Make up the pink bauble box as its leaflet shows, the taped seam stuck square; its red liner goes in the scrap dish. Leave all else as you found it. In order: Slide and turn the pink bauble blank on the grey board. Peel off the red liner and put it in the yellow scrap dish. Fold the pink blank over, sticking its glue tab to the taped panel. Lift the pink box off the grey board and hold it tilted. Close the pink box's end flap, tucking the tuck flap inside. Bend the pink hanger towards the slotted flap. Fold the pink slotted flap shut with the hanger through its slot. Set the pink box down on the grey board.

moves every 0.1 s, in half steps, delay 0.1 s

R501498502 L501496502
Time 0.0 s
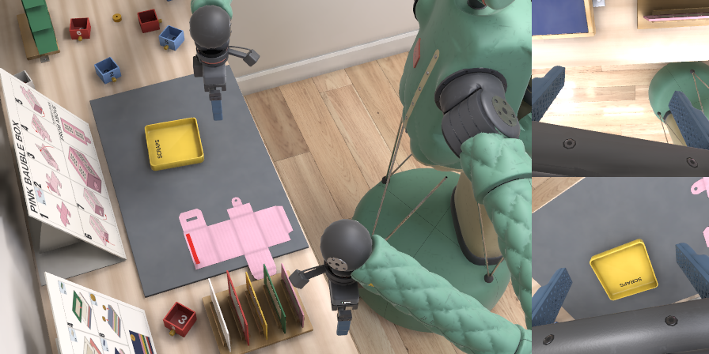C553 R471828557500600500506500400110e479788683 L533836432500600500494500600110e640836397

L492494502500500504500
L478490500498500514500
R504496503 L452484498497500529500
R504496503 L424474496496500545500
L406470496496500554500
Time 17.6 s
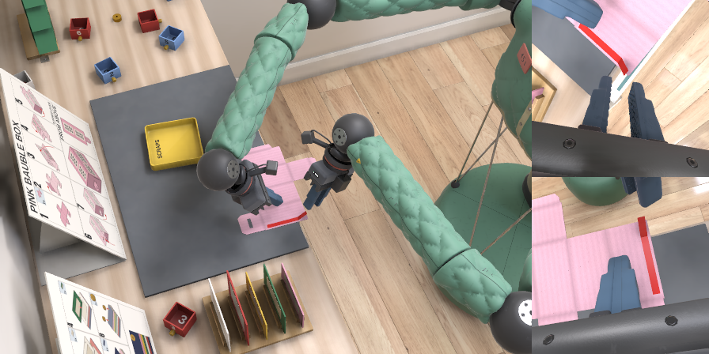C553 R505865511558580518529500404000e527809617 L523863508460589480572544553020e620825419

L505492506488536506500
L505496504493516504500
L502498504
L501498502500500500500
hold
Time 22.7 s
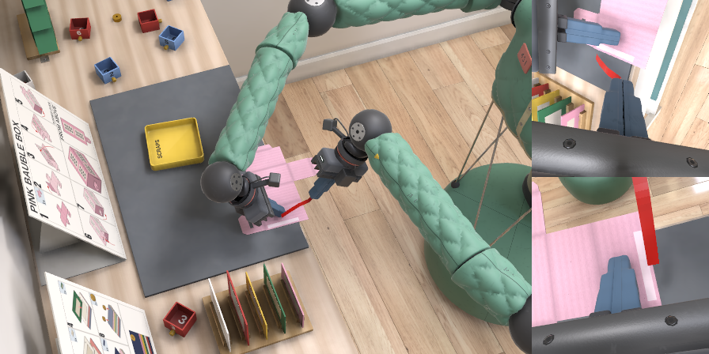C553 R507873510558580518529500404000e528814615 L524853507449585485581553525000e625819415

R489466510500506504500
R487452522502514508510
R485450546505530518506e490460555
R489456566506542526507
R487456585507554532500
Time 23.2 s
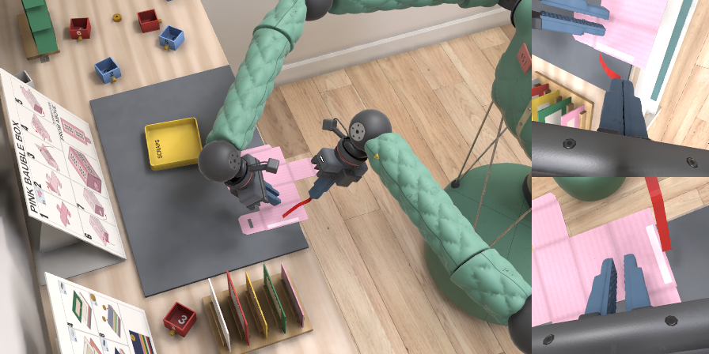C553 R503865516552585511513505401010e526807623 L524853507449585485581553525000e625819415

R490462590508558534500e498442624
R487460598510562537505e507432624
R488458600508562538505e515430618
R491462601507562544500e525430615
R495466601502564553504e535424617
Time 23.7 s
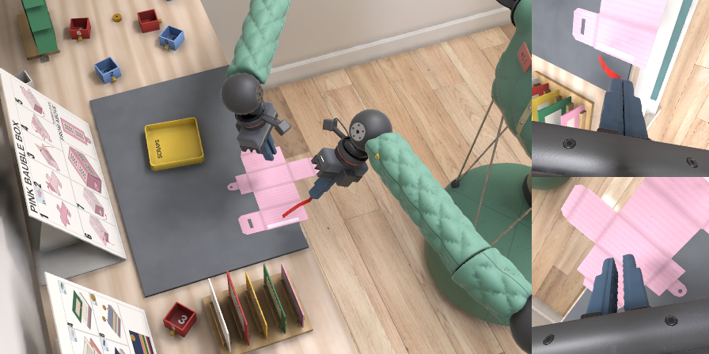C553 R500855541523597497458508410008e527788658 L524853507449585485581553525000e626819415

R510484585492556563500
R521496568484546573503
R530512541479530573500e530456554 L495498507
R533520512479514565500e518464513 L488498511
R535524498481504559500e504484491 L481498512
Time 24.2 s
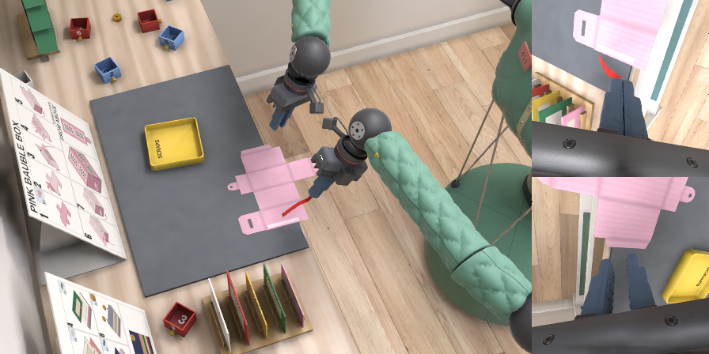C553 R506855558456589486435458436015e539767685 L523853509449585485581553525000e624819416

R532518497483502551500e495504485 L480498513
R526512498486500539500e488518486 L478496518
R520508499489500530503e483534488 L478496523
R521508498490500530500e472566498 L475496522
R521508498490500530500e463616507 L474496520
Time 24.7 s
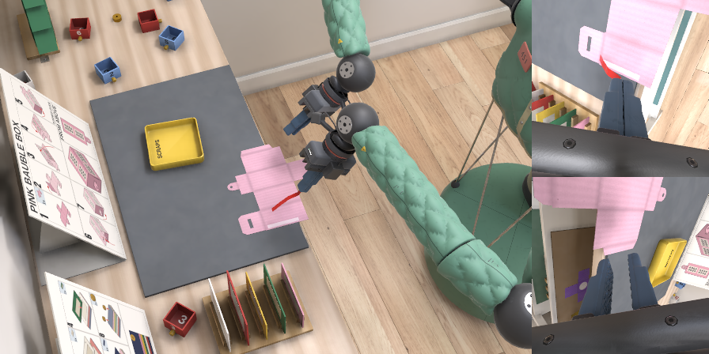C553 R512858557430567478453433443018e538769684 L517853513449585485581553525000e619819419

R520508499490502530500e462640513 L472496523
R519510502490502530500e469634514 L453496535
R521508501490500530500e479612502 L431494553
R514504502494500519500e488574499 L418494560
R505500502497500508500 L417494562
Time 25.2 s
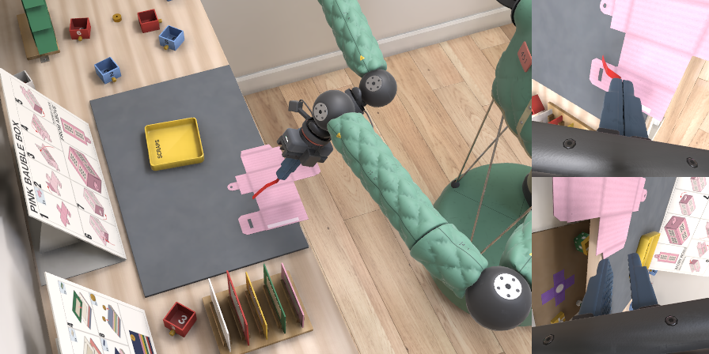C553 R517861556415545474473418449018e530800686 L501853524450585485581553525000e603818431

L416494561
L418494560
L416494561
L415494561
L415494561e433500588
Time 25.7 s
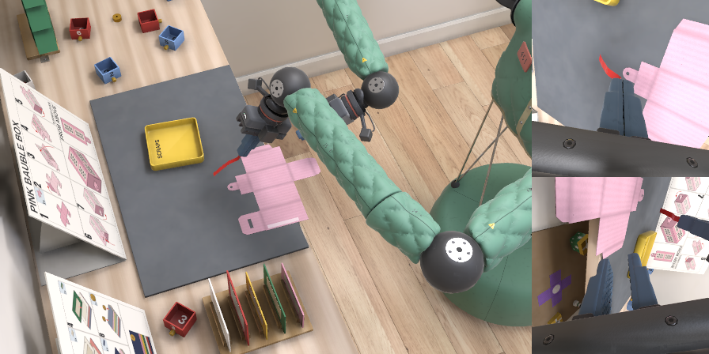C553 R517861556414544473474418449018e530801686 L481852538450585485581553525000e589818446

L416494561e440498589
R502496499 L416492561e442498593
L418492560
L421492556
L425494552
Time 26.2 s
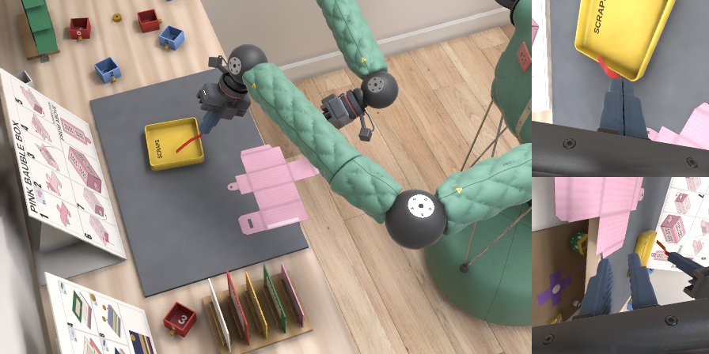C553 R517861557414544473474418450018e530801686 L458852555450585485581553525000e574816469

L445496537
L465494524
L487494509
hold
L502496499
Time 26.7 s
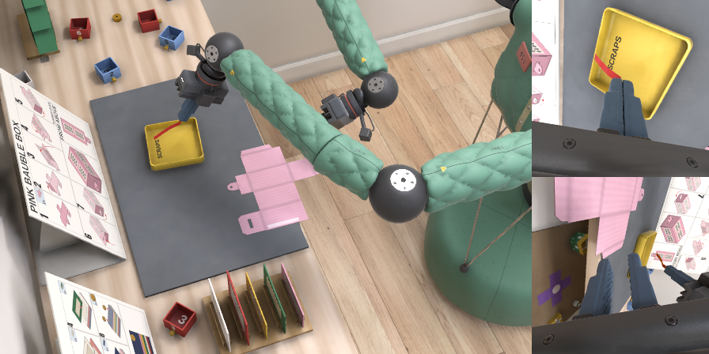C553 R517861556414544473474418449018e530801686 L448851562449585485581553525000e567816484

hold
hold
hold
R503498496 L503496496
R504498494 L504496495
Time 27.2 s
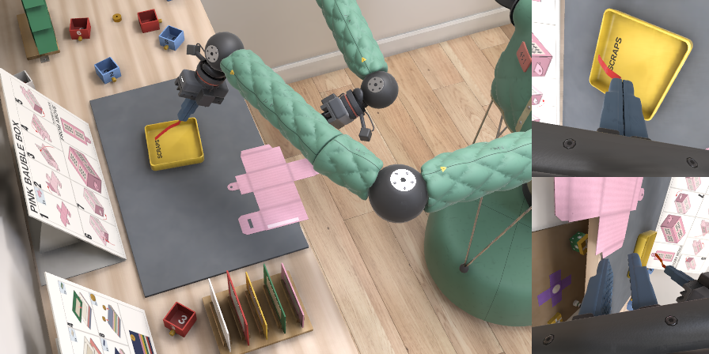C553 R517861557414544473474418450018e530801686 L447851563449585485581553525000e567816484

hold
hold
hold
Re499516503 L504506498
Re498526505 L504516498
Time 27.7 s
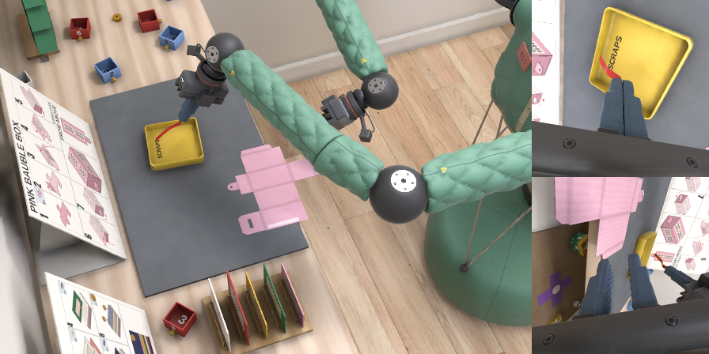C553 R517861556414544473474418450018e530801686 L448851562449585485581553525000e567816484

R502498499500502500500 L504534495
L504546495
L507554496e498532505
L506546499
L506538499
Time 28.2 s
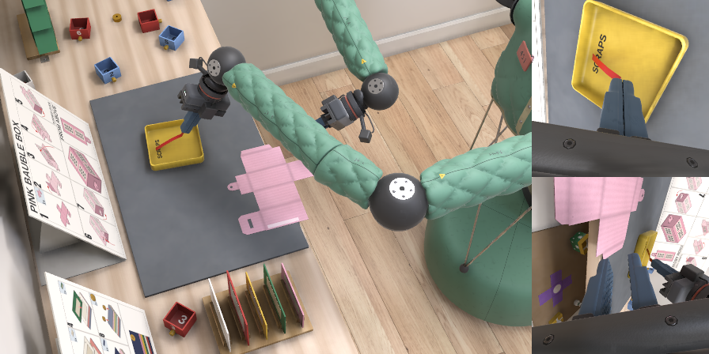C553 R517861556414544474473418450018e530803686 L448864562449585485581553525000e568821482

L504530498499498498500
L502518499
L503510501500500500513
L504504498
hold
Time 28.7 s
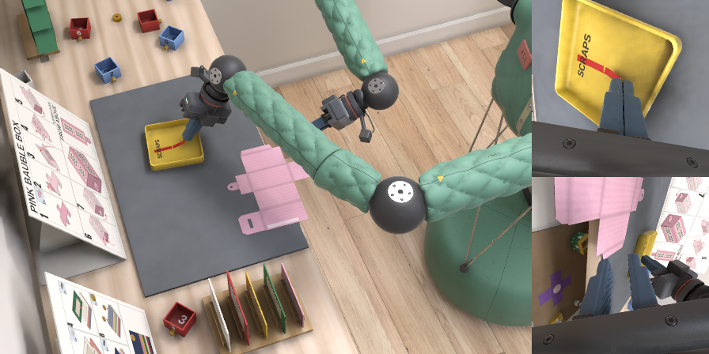C553 R517861556414544474473418450018e530803686 L449869562449585484581553525000e568824483

hold
L502494499
L504484500
L510472502
L514454502
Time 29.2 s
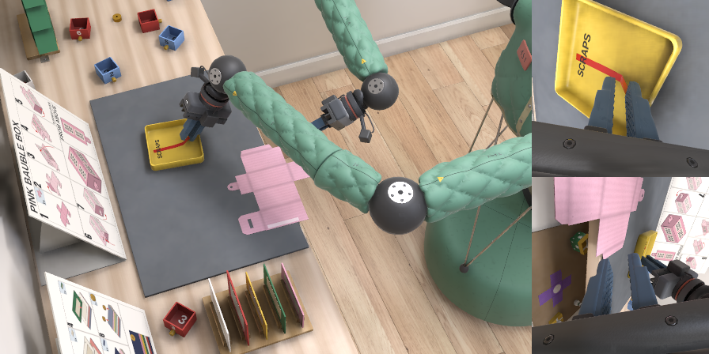C553 R517861556414544474473418450018e530803686 L449867562450585484581553525013e568824482

L518438500500498500500
L528438479503482492500
Re500504500 L539450453506464481497e497476504
Re500512504 L548470422509444469500e499484503
L553486401510428461500e497500504
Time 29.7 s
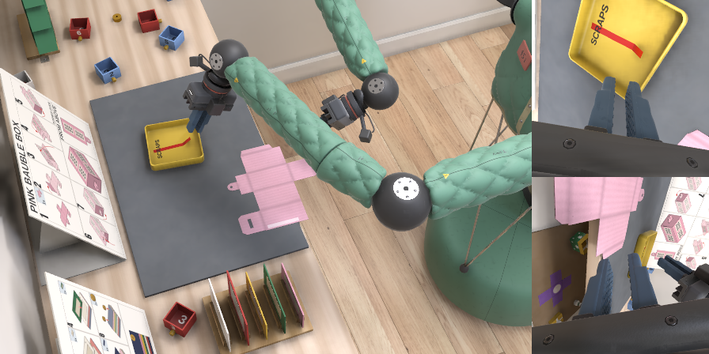C553 R517861556414544474473418450018e530804686 L457855553465591477579542546010e569817480

L557498392510422459500e498510501
R502496499e500506500 L558502394512420458500e504486494
L562506392511418456500e509458487
L562508397512420458496e508442485
L563514403510422459500e512448483
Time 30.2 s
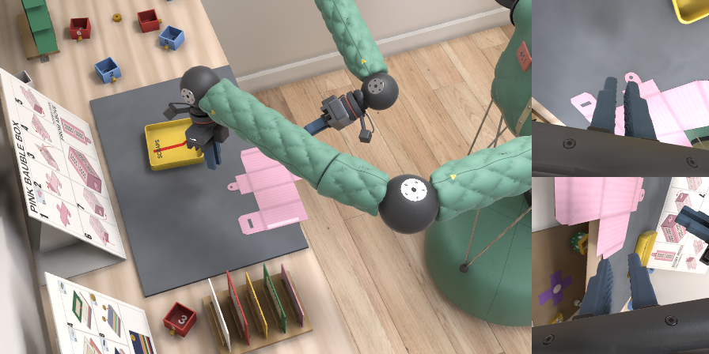C553 R517861556414544474473418450018e530804686 L471857526519596481536511593002e572808474

L561520408511424461495e512464480
L557522413512426462500e511480478
L552522417510430463500e513514473
L540516442507450474500
L527512464505468484500
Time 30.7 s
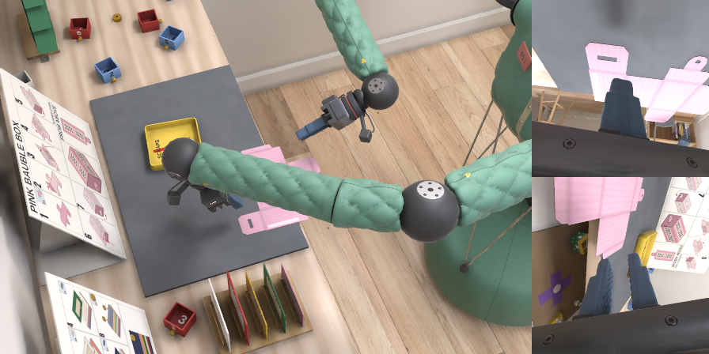C553 R517861556414544474473418450018e530804686 L484863505551585512477500597000e578804463

L514504484503486492500
hold
L503496501500500500500
hold
R502498499 L502498499
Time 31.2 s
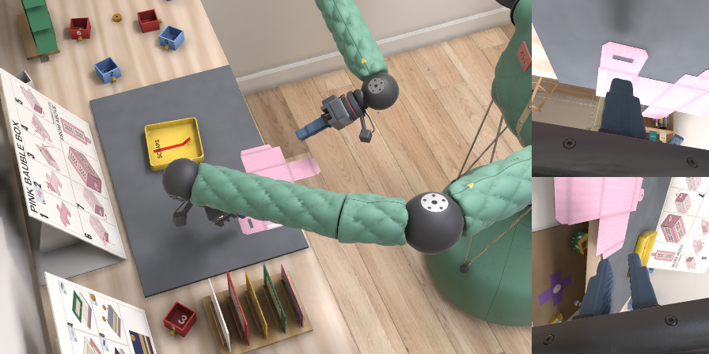C553 R517861556414544474473418450018e530804686 L486863502553583516470500596000e579806461

R499504498496500505500 L503504501
R495510496492500511500e496546502 L503514501
R490520494485502519500e496596509 L503526501
R486526494479504524500 L502534499
R484530495475504526500e509648518 L502530499
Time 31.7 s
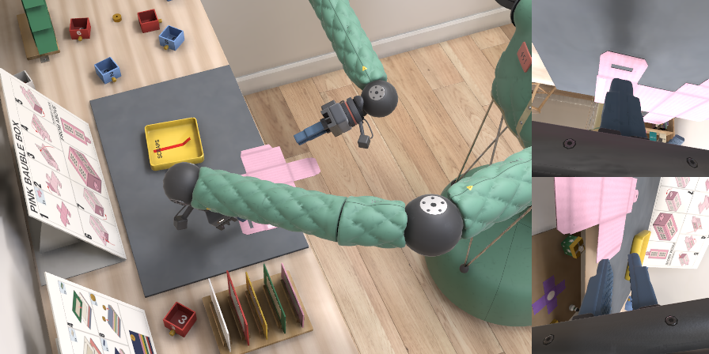C553 R514865555409531472482411459018e529819687 L486869502553583516471500596000e579808461

R486532494474502529500e521666519 L503522501
R487532496474502529500e530662519 L503512501
R484524495478502527500e534640514 L503510501
R484522495482504522500e535622507 L504508498
R481514494488502515500e527584504 L504506498
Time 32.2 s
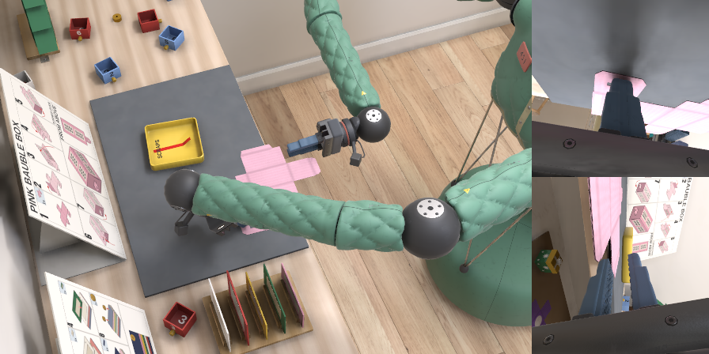C553 R510874554404504471503403478018e536856691 L486873502553583516471500596000e579811461

R481504494e517548503
R483498493e512530501
R486498494e509526500
R489498497e511526499
R494496496e509526500
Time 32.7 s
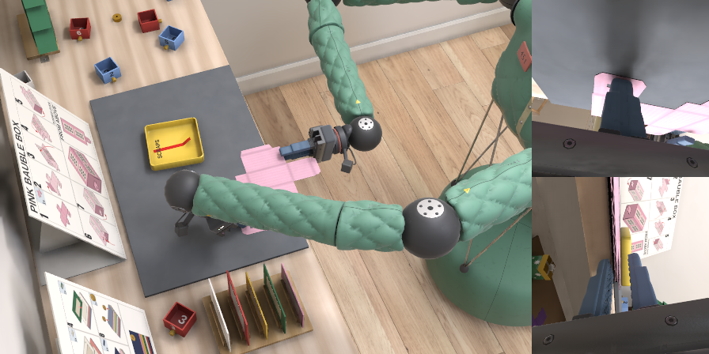C553 R505875552404500471506402480018e539864692 L486874502553583516471500596000e579811461

R499496498
R502498499500500500492
R502494499e505512497
R502492499500500500482e511522499
Re511524499
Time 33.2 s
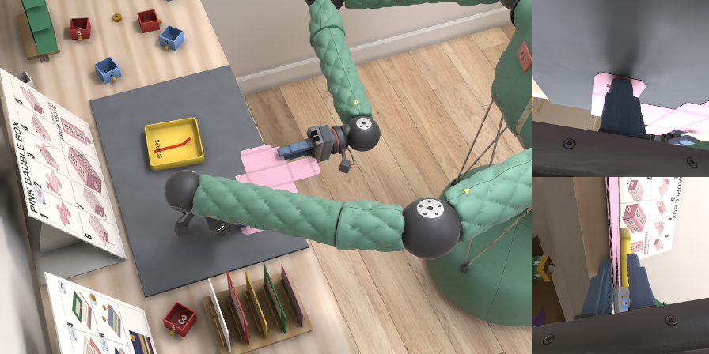C553 R505874552404500471506402480005e541868693 L486874502554583517471500596000e579811461

R503496501e511524499
R503496501501500502500e508518498
Re503508496
hold
hold
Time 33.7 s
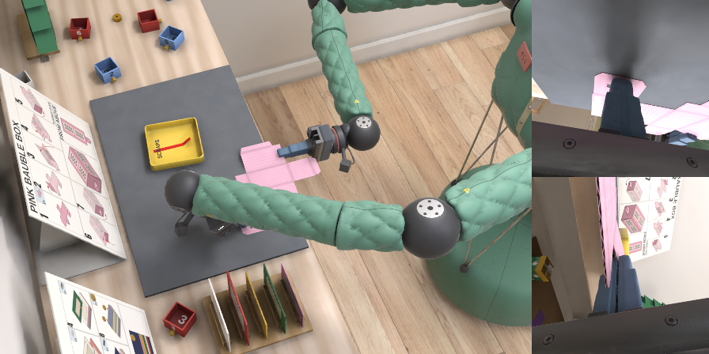C553 R505874552404500470506402480000e543872693 L486874502554583517471500596000e579811461

hold
R504490498513500503500e504510495
R504482495527500509500e504512494
R505470493548500516500e486480487
R505458488568500524500e468440481
R508450480581500526500e457416473
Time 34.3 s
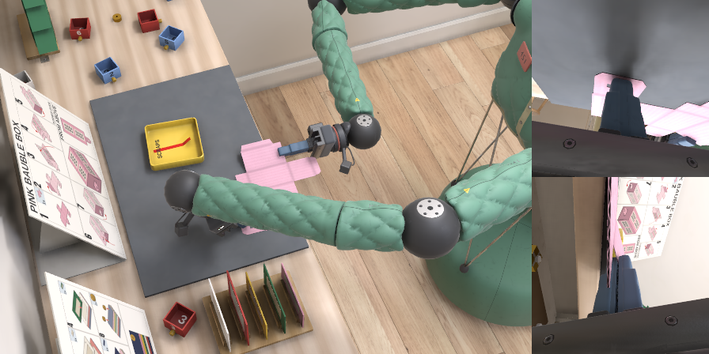C553 R505869551404500471514411456000e540867691 L486874502554583516471500596000e579811461

R508452476585500526500e457410464
R510454470585500526500e459408458
R510454468586500528500e461402450
R512460462586500528500e465402444
R513464460586500528500e469400439
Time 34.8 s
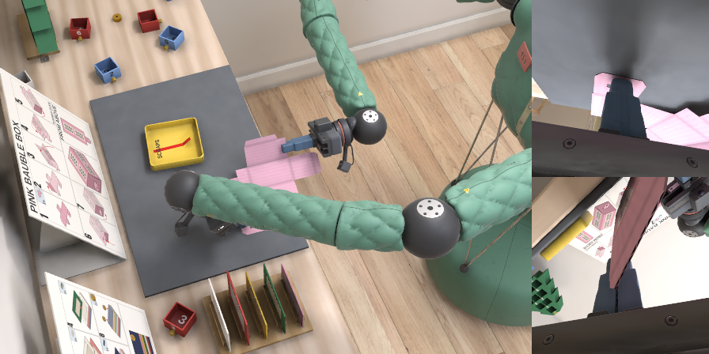C553 R507859546404500471528465410000e531847683 L486874502554583516471500596000e579811461

R516468456588500527500e474400430
R516472456585500526500e480402429
R517478453586500528500e482402421
R517482453586500528500e490400420
R517490453585500526500e498404416 L504504500
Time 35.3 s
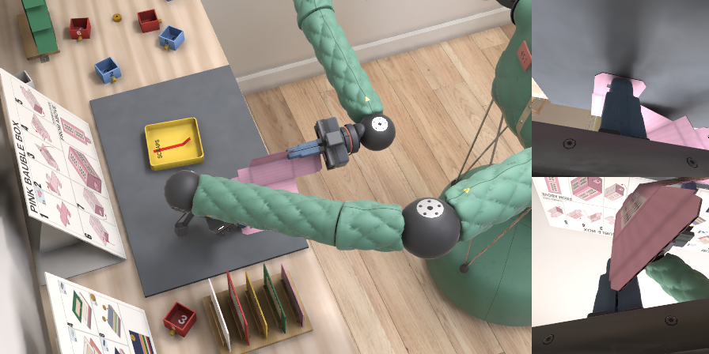C553 R511852533404499470525553419000e524813661 L486874502553583517471500596000e579811461

R515492454585500526500e505404412
R516500456583500527500e510408410
R517504458585500526500e518410403
R515508459585500526500e523418403
R515512463586500528500e529422402
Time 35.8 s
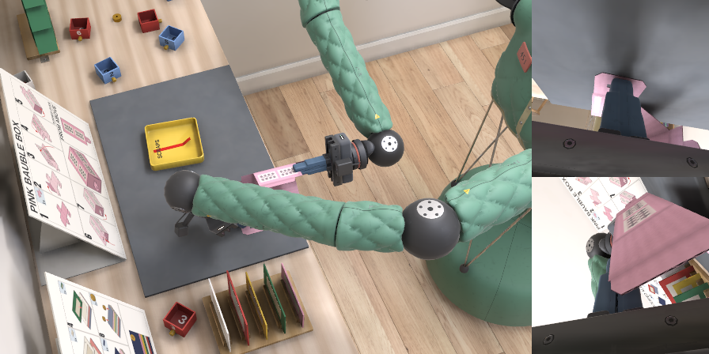C553 R514851522404500471508596475000e526792641 L486874502553583517471500596000e579811461

R513514469585500526500e536424403
R512516471585500526500e542428402
R511518474585500526500e548432401
R509520478585500526500e552440404
R509520482585500526500e556448407
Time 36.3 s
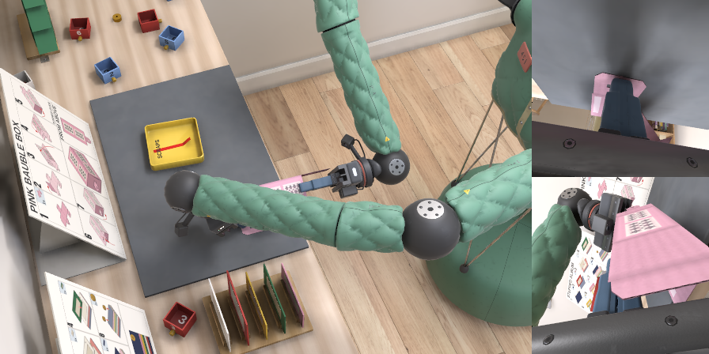C553 R516856513404499471484585551000e537770615 L486874502553583517471500596000e579811461

R508518485585500526500e537476432
R507516487584500524500e512506462
R505516488584500524500e500518478
R505514488582500525500e500520478
R507510487574500523500e501518479
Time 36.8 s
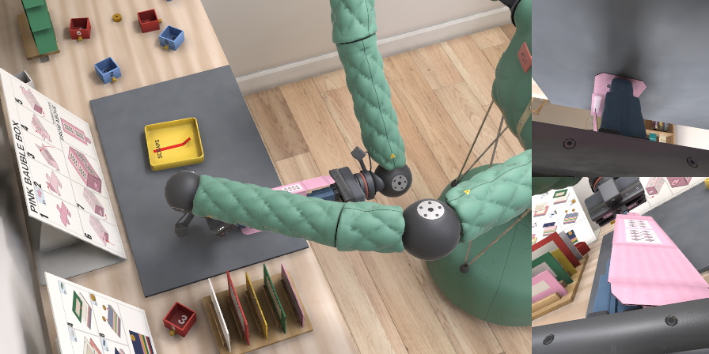C553 R518862508404500471471510595000e546763598 L486874502553583517471500596000e579811461

R506506490556500518500e495520489
R506502495538498512500e488524499
R504504498522500507500e490522498
R504504498511500503500
R504506495
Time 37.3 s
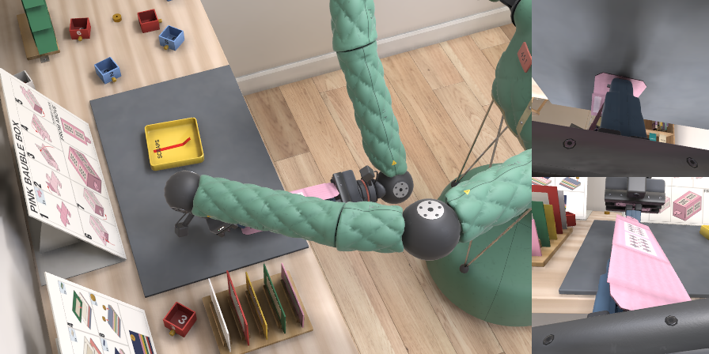C553 R519865506404500471473469591000e546765595 L486874502553583517471500596000e579811461

R506504495497500499500
R504504495492500497500
R504504495488500495500
R504504498484500495500
R504502498481500494500
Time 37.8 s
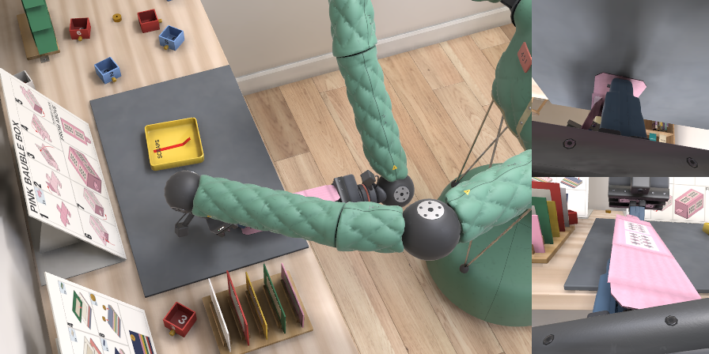C553 R519866504404500471472473592000e545768595 L486874502553583517471500596000e579811461

R503500501481500494500
R502500504483500493500
R502500504489498497500
L503502501
R502498504
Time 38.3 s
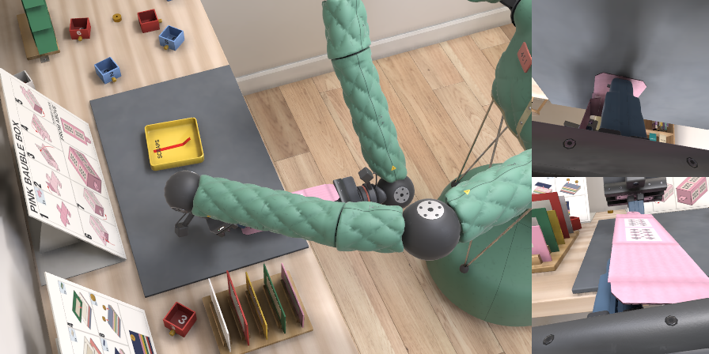C553 R519867504404500471471488595000e541772598 L486874502553583517471500596000e579811461

hold
R502498504499500498500
R501498506494500496500
R501500506489500497500
R501502506489500497500
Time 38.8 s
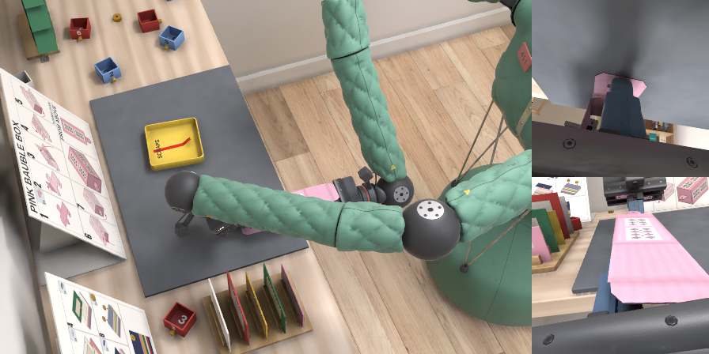C553 R519867504404500471471490595000e541773599 L486874502553583517471500596000e579811461

R501504506491500496500
R501506506492500497500
R502504504492500497500
hold
R501502502
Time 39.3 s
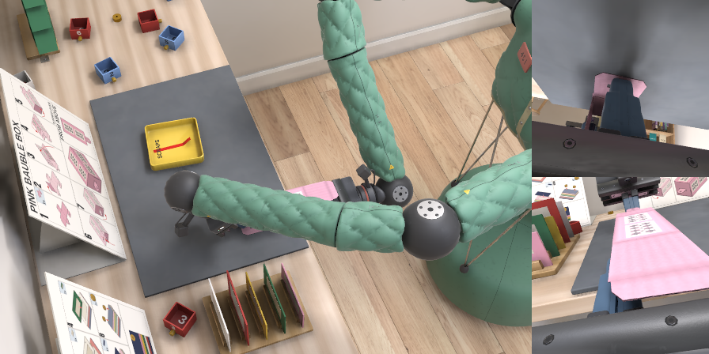C553 R519868505404499471471499596000e539777602 L486874502553583517471500596000e579811461

hold
hold
R503500501 L503502501500500500540
R502498499499500498500 L501498502500500500540
L500494500497500499540
L500488500497500499540
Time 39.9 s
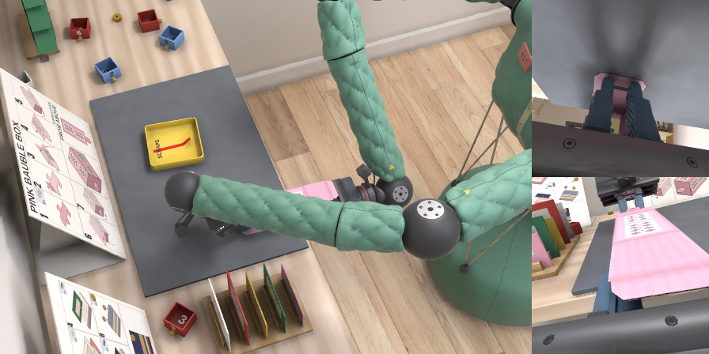C553 R519868505404499471471500596000e539777601 L485873502553583517471499596026e578811461

L500482500500500500533
L501480502501500502500
R503498501 L506482504497500508500
L518486509495500516500e514484479
L538492512490500525500e535478451
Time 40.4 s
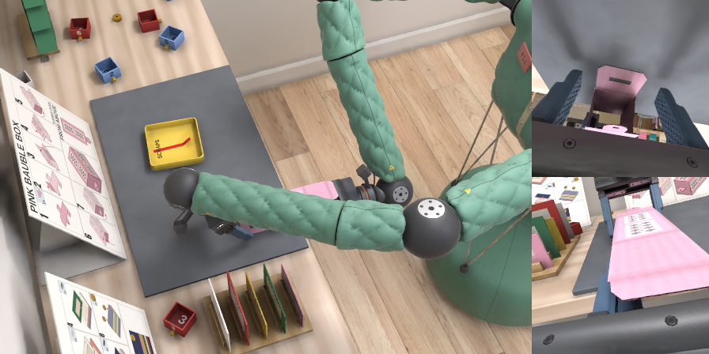C553 R519868505404499471471500596000e539777601 L485871502552584516471500596078e579809460

L551498517488500533500e553478433
L555502519490500537500e554478434
L550500519490500534500
L548500518490500532500
L544500516490500530500
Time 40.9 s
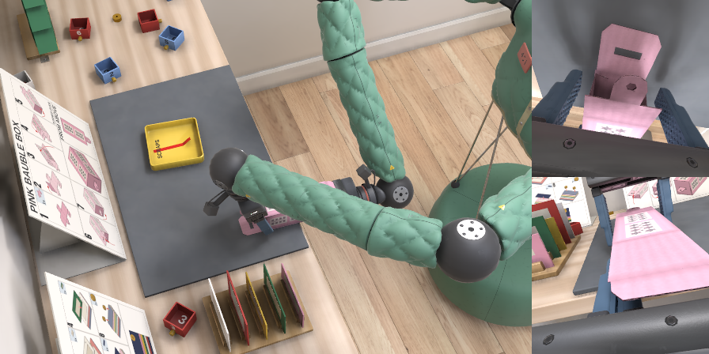C553 R519868505404499471471500596000e539777602 L498871506523597506471501596078e596799440

L539500516492500529500
L537498515493500526500
L528498511496500518500
L517498507497500511500
L509498504
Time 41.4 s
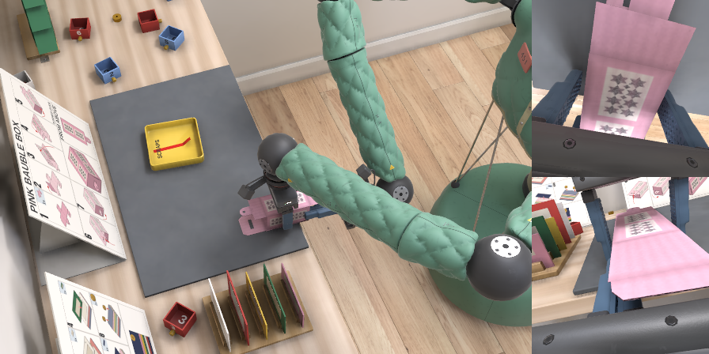C553 R519868505404499471471500596000e539777602 L507871509502600501471500596078e605797432

hold
hold
L501498502500500500492
hold
hold
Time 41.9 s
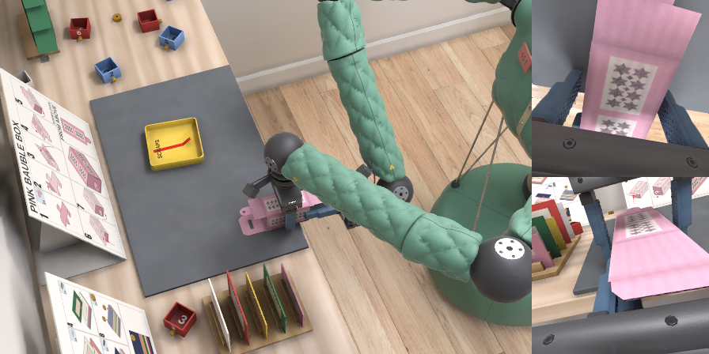C553 R519868505404499471471500596000e539777602 L508872509500600500471500596069e606797431

L501496502500500500492
hold
L501496502500500500492
hold
L502496504500500500492
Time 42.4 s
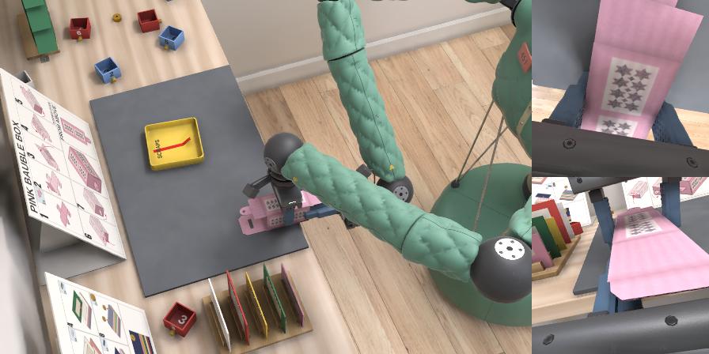C553 R519868505404499471471500596000e539777602 L508871509500600500471500596057e606797431

hold
hold
hold
hold
R501498502499500498514
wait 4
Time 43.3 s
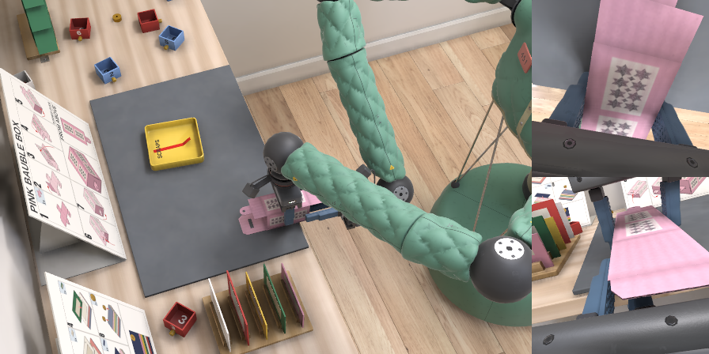C553 R519868505404500471471500596014e538777602 L508871509500600500471500596056e606797431

hold
R506496504 L501498502
R516496505e502506490
R530496511e503502489
R549496518
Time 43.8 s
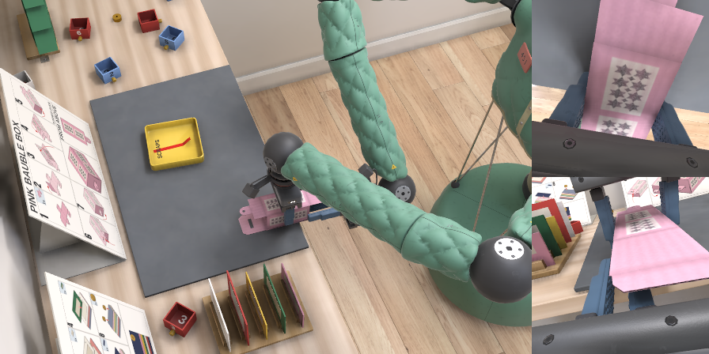C553 R522868506404500471471500596014e539776601 L508871509500600500471500596056e606797431

R564496524496500497500 L501494502
R568494528492500493500 L501488502e494498505
R557488536477504476500 L501476502
R543478545452508455500 L498464505503502501500
R526470552435510439503e441564640 L491462513514504502500
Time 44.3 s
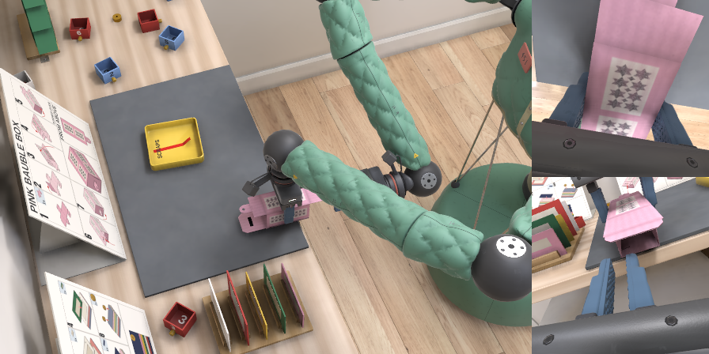C553 R536867512404508472473516595014e537778604 L508868509500600500471500596056e606795432

R512466550430510433500e447570660 L478464523530510505500
R506466542429510431504e455580667 L472470528542514508500
R503466537429510431500e466590668 L468474530547516509500
R500464536429512431500e481594658 L467478532552516509500
R497466533432518433500e491594641 L467478532549516509500
